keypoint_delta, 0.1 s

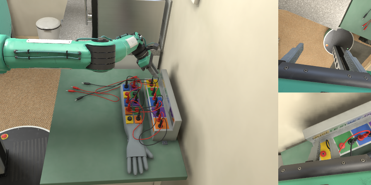R 161 792 1027, 62 78 -11, -15 -2 -99, 24. L -418 519 1311, 0 100 0, 30 0 -96, 110. Camera 931, 6 67 74, 100 -10 0

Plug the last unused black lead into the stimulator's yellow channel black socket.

R500499517501500496502501505 L500500500
